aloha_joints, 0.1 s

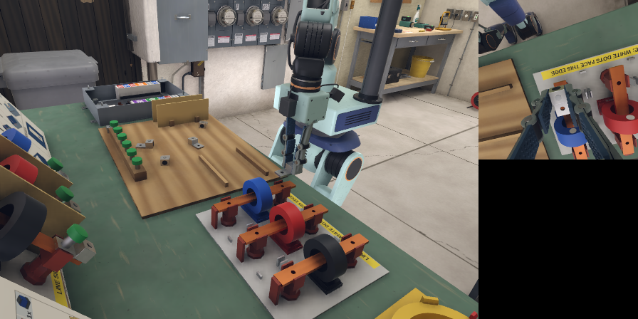R joints -32 19 10 126 -6 36 49, 319 244 114, 0 -1 -100, 5 100 -1, 24. Torso joints 412. Base. Camera 816 727 491, -50 -72 -48, -83 55 5
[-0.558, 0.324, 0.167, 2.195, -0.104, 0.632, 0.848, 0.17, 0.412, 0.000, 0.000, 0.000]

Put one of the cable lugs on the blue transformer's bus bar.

[-0.569, 0.358, 0.166, 2.205, -0.111, 0.584, 0.856, 0.00, 0.412, 0.000, 0.000, 0.000]
